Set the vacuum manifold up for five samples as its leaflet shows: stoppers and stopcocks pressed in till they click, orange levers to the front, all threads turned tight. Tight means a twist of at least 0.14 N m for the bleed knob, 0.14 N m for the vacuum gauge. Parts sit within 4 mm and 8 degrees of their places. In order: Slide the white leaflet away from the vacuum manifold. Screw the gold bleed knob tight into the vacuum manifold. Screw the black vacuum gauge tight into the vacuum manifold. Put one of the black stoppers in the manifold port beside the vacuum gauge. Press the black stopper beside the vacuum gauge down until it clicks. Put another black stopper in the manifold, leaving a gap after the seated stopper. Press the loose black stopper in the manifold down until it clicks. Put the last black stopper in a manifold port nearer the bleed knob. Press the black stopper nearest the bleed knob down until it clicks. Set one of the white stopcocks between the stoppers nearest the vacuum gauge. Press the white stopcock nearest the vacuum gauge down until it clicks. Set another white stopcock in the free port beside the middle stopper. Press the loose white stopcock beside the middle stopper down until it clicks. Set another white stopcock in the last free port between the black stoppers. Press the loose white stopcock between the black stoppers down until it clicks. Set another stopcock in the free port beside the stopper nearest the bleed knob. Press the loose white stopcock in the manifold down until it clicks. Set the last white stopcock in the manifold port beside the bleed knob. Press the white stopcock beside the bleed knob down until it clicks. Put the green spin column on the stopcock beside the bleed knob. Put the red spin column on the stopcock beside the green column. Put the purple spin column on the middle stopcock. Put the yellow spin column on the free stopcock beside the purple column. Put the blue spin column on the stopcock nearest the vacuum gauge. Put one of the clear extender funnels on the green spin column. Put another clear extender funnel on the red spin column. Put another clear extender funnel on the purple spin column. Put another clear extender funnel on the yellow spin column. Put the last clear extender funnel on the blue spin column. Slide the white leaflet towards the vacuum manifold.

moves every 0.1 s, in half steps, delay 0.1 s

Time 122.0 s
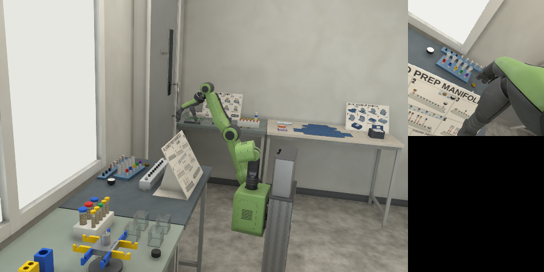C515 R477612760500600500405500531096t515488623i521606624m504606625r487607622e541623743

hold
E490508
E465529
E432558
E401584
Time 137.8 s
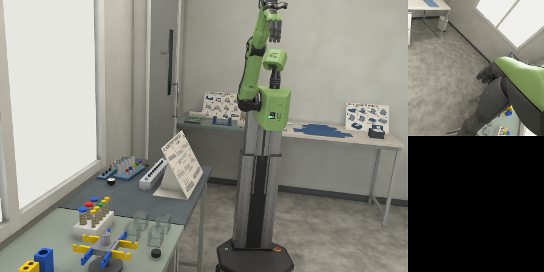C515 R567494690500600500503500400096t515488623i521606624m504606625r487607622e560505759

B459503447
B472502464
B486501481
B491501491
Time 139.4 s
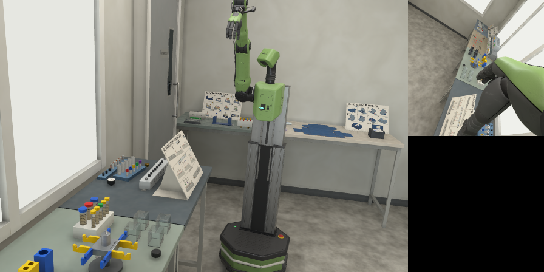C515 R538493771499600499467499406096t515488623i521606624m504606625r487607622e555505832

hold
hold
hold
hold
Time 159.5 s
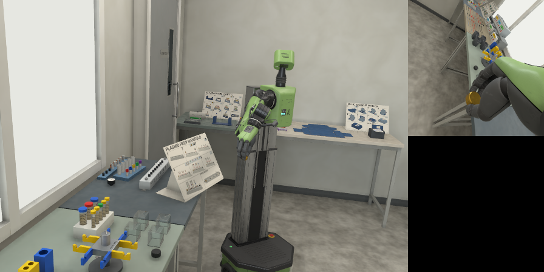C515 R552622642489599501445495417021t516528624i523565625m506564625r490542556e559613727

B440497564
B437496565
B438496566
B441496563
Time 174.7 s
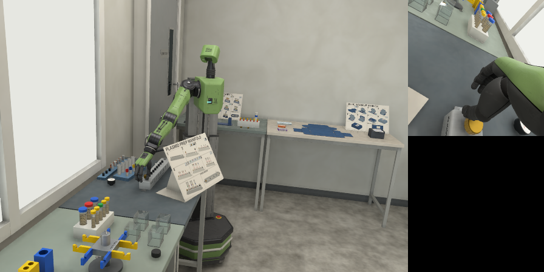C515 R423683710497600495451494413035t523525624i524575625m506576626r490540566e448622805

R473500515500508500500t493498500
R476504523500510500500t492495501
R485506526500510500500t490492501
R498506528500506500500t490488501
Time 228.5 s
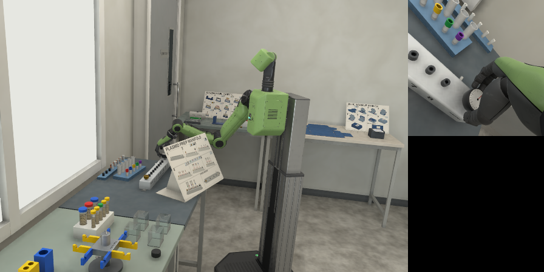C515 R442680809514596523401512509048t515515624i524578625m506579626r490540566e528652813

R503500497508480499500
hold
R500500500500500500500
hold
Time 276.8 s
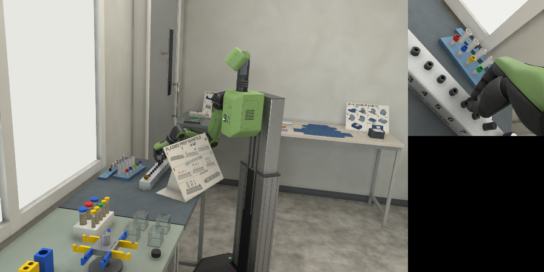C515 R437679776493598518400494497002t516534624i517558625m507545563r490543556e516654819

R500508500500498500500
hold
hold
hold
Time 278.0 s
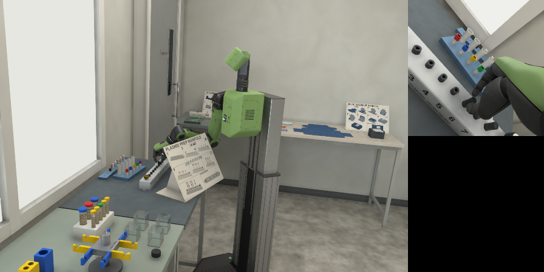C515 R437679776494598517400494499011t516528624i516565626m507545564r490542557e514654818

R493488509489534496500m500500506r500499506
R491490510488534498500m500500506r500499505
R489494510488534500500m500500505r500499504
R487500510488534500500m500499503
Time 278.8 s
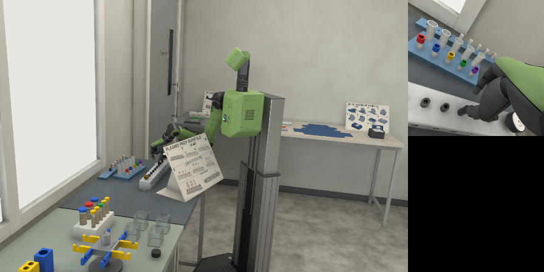C515 R433677779500600500411500546014t515527624i516568626m506543574r490540566e507654814

R501512506
R501516508
R502520512
R500524514t500499501
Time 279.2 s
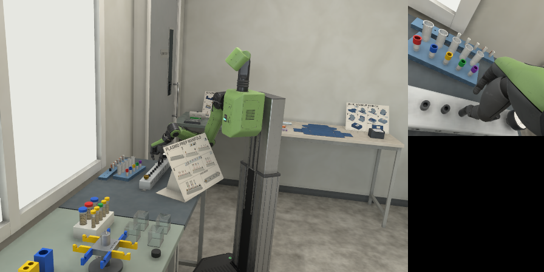C515 R433678779499600499411500546013t515527624i516568626m506543574r490540566e508654815

hold
R499522516t500497502
R497522517t500495502
Rt500494502
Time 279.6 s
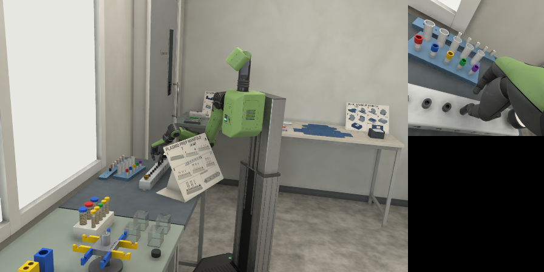C515 R434678778500600499411500546010t515531623i516568626m506543574r490540566e508654814

R495518517t500488502i499503499
R494504513502502500500t500486502i499504499
R489486510502506500500t501484503
R475474520505510503500t501484502i500502500
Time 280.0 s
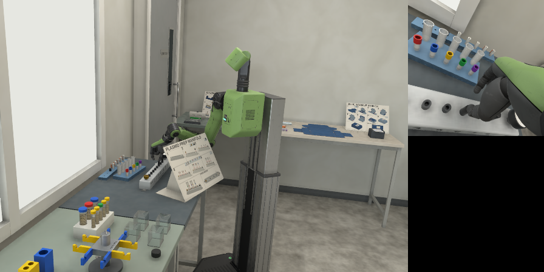C515 R432677779501600499412501548022t515520625i515571625m506543574r490540566e507655814

R462468531506510509500t500498500
R455470536507500517500t500505499
R452474538510488523500t500507499
R456476538510480525500
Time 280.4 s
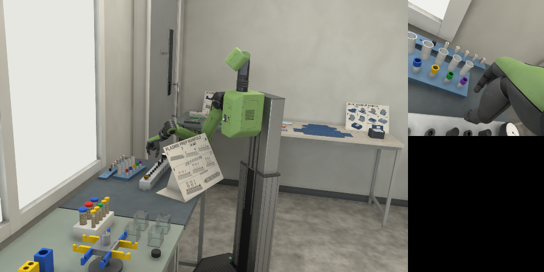C515 R423671786489599505413488548023t515520625i515572625m506543574r490540566e502649820

R459476533508480525500
R451472536506488523500
R444470542503500520500
R446474539500514510500
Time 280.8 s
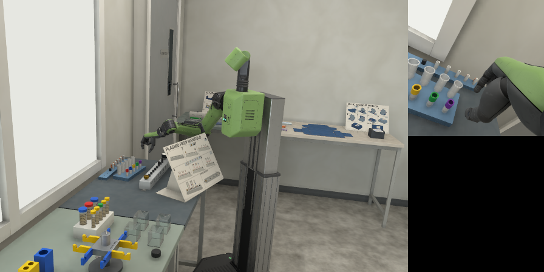C515 R412666794473596508413472539021t515521625i515572625m506543574r490540566e500639832

R453478534496526503500
R462480527493532497500
R467480524493534493500
R469482523490534491500
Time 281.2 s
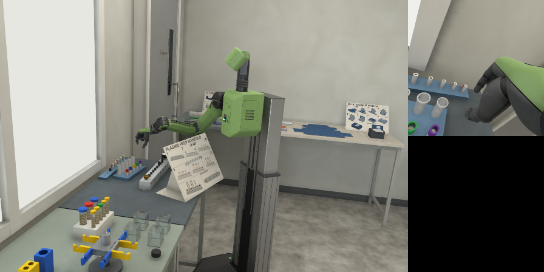C515 R403661800476597510423475559021t515522625i515572625m506543574r490540566e492640825

R469484523490532491500
R468484526491532493500
R464480528491530493500
R457476531491528495500
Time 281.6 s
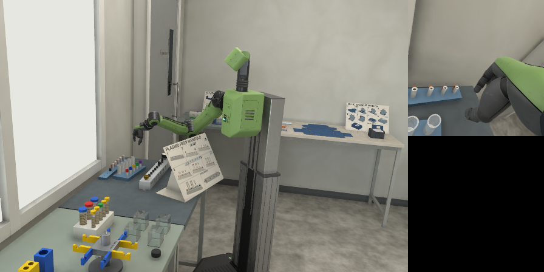C515 R396658806484598507438484577021t515522625i515572625m506543574r490540566e481639817

R455476534491522495500
R471486523496514499500
R491494510
hold
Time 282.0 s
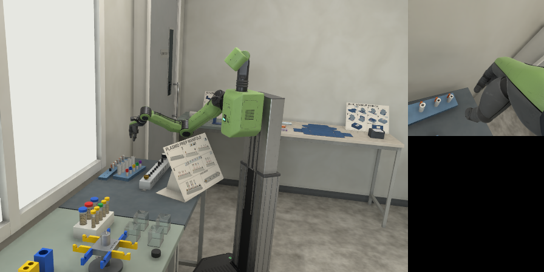C515 R390655810486599505447488584021t515522625i515572625m506543574r490540566e475636814

hold
R500500500
hold
B500500505
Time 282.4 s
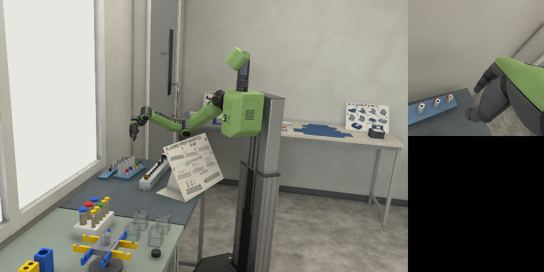C515 R390655810486599505447488584021t515522625i515572625m506543574r490540566e475636814

B500500518
B500500537
R499500494 B500500552
R499500494500498498500 B500500559
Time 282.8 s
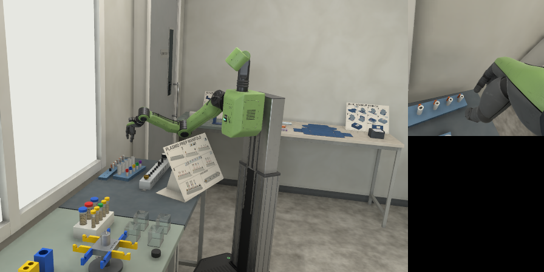C515 R384655794485599503439488578021t515522625i515572625m506543574r490540566e469636806

R500498496 B500500556
R500498500500500500500 B500500544
B500500526
R502500504
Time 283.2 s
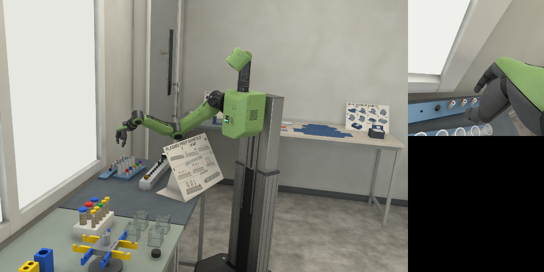C515 R379655769486599502429488569021t515522625i515572625m506543574r490540566e461636792

R502500504
hold
R500500500
hold
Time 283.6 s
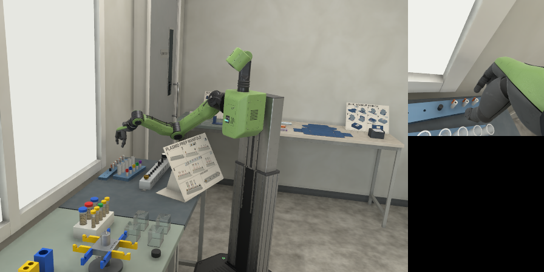C515 R379655770485599502429488569021t515522625i515572625m506543574r490540566e461636793

hold
R488526497500492500500
R476554495500484500500
R466578492502478498500
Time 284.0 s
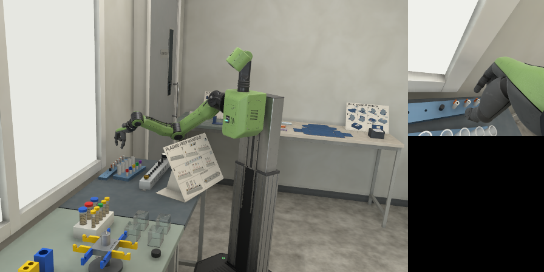C515 R377660770485599501425488565021t515522625i515572625m506543574r490540566e462637792

R461588490502472498500
R461592490502470498500
R462586492502472500500
R470570492502478500500
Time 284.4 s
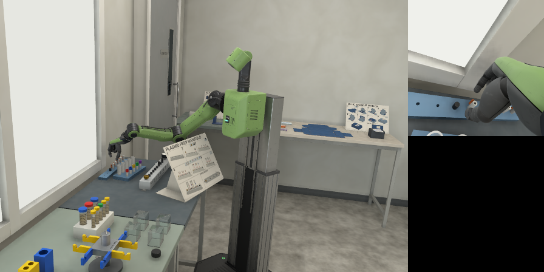C515 R368679768487599501413488548021t515522625i515572625m506543574r490540566e464641788

R478552493500484500500
R486528495
hold
hold
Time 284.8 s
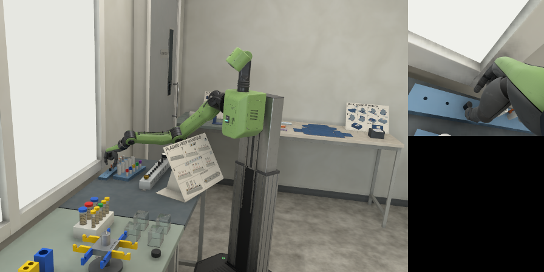C515 R365686767487599500410489542021t515522625i515572625m506543574r490540566e463641785

hold
R502516502500496500500t500508500i500493500
R502530502500494500500t500512500i500489500
R504532500500494500500t499512500i500489500
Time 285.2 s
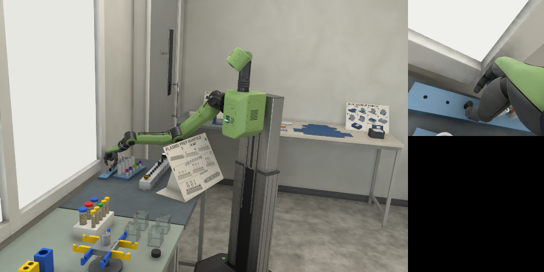C515 R365690767487599500409488540012t515528625i515566625m506543574r490540566e464642785

R502524500500496500500t500501500i500498500
Rt500506498i500494498m500500499r500500499
Rt500500499i500498500m500500501r500500501
Rt501506499i501495499m500500499r500500499
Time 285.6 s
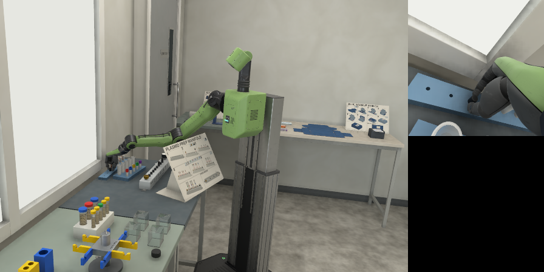C515 R366693767487599499408488538003t515534624i516560625m506543574r490540566e464643784

R500500500t501509498i502491498m500500497r500500497
Rt501512497i502489496
Ri501489496m500500497r500500497
Rt501512496i501489496m500500497r500500497
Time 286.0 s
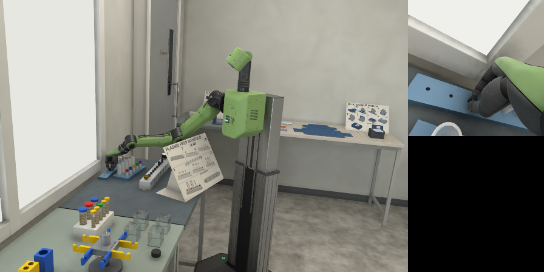C515 R366693767487599499408488538001t515535624i516559625m506543571r490540563e464643784

R500496498m500500497
R500484500500502500500m500500497r500500497
R502468500500506500500m500500497r500501497
R512456507504512492500
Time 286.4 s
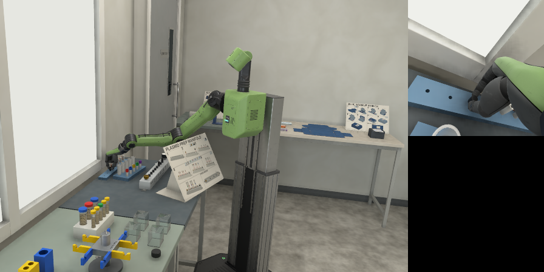C515 R366690767487599500409488540001t515535624i516559625m506544567r490541559e464642785

R527448514509518483500m500500497r500501498
R543440517513516483500
R559434518517510487500
R573440519518500495500m500501498r500501499
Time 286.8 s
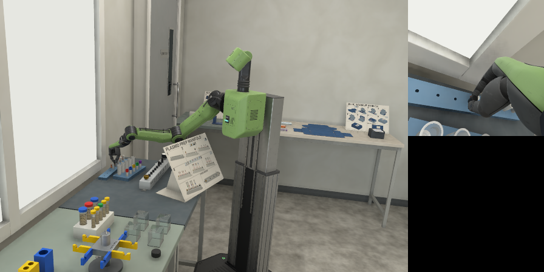C515 R374677770498600509413493549001t515535624i516559625m506544564r490542557e463640788

R579446515520492503500
R586458507517482509500
R588468500515474511500
R595484486511468511500
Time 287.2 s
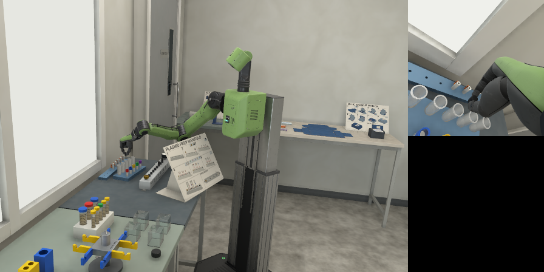C515 R394667773488597522408481534001t515535624i516559625m506545563r490543556e472640804

R600496474505466508500
R600508464500466504500
R595518456492470499500
R589530449486474495500
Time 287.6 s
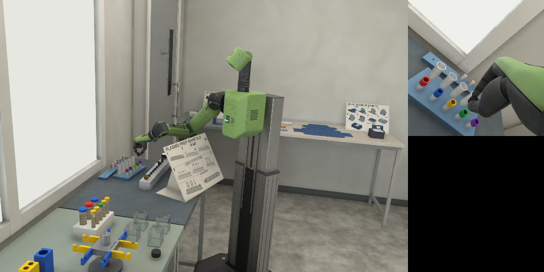C515 R412668766480596518404478515001t515535624i516559625m506545563r490543556e483638817

R584536445481480491500
R573534446479484491500
R563530450479490491500
R549526457483494491500
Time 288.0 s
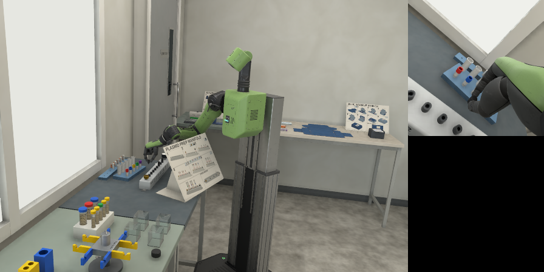C515 R428674755485599502401485506001t515535624i516559625m506545563r490543556e494644818

R534520466486496493500
R519512479
R506506492496498498500
hold
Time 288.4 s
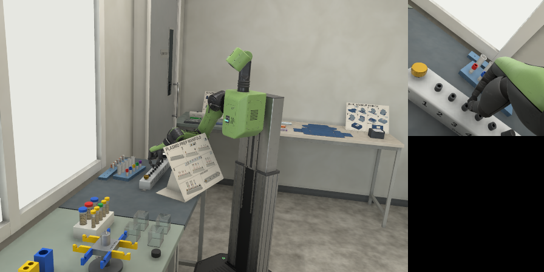C515 R432677750488599495401488504001t515535624i516559625m506545563r490543556e499647816

R500500500500500500500
R502500500
R502506500500498500500
R502512500500496500500
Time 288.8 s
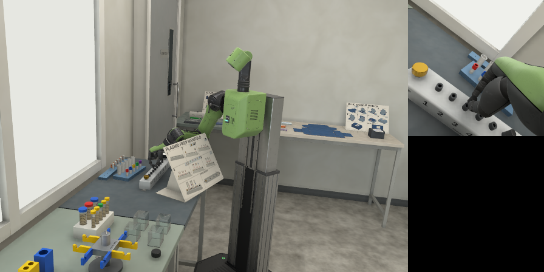C515 R432678750488599495401488504001t515535624i516559625m506545563r490543556e499647816

R500512502500496500500
R500512500500496500500
R500510500
R500506498500498500500
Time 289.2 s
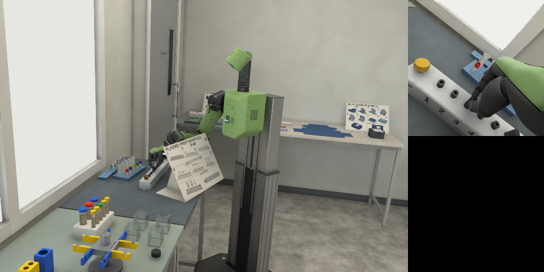C515 R432680750488599494401488501001t515535624i516559625m506545563r490543556e500647817

hold
R502502500t503510497r500501499
hold
hold
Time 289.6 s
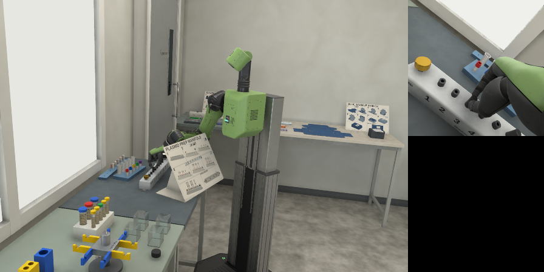C515 R432681750488599494401488501001t515536624i516559625m506545563r490543555e501647817

R500500498t501508498i501491497
R500502498500498500500t500503499i500497499
Rt500499500i500501500
R500500500500500500500t501498500i500502500
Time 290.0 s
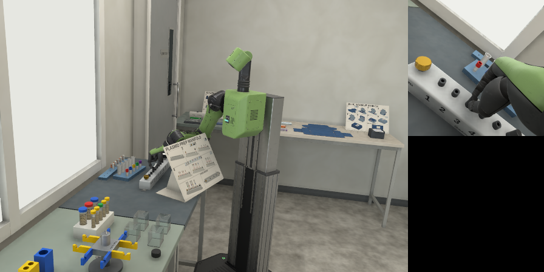C515 R433681750488599494401488500002t515535624i516561625m506545563r490544555e501647817

R500492500500504500500t501496500i500503500
R500482500500506500500t500495500i500504500
R494474500500510500500t500494500i500505500m500499505r500498504
R488476501500512500500m500499504r500499505
